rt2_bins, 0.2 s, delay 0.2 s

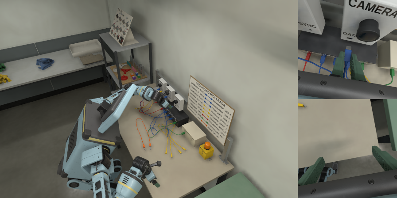R 385 -372 148, 33 9 -94, 26 -97 0, 110. L 668 224 170, 62 16 -77, 24 -97 -1, 15. Base. Camera 270 -1029 1310, 13 77 -63, 98 -20 -4

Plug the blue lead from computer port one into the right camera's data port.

0 128 128 128 128 128 128 0 134 131 128 128 128 128 255 128 128 128
